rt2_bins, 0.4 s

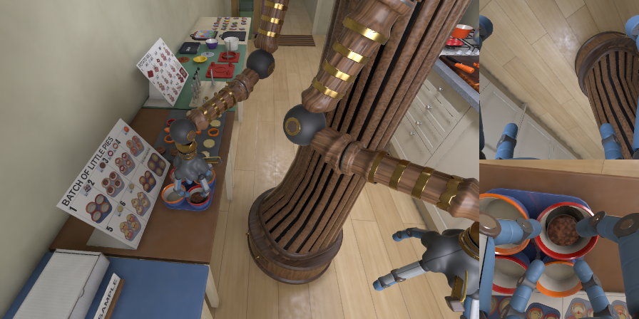R 554 11 85, 0 0 -100, 91 41 0, 67, tips 0 -43 178, 43 0 179, 0 43 179, -42 -1 179. L 110 590 223, 0 0 -100, 97 -25 0, 195, tips 0 110 179, 110 0 179, 0 -110 179, -110 0 179. Base. Camera 580 623 841, -23 -66 -72, -94 34 -1

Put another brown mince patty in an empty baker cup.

0 121 65 130 128 128 118 164 128 128 129 128 128 128 128 128 128 128 129 128 128 128 128 128 128 128 0 128 128 128 128 128 128 128 128 128 128 128 128 128 128 128
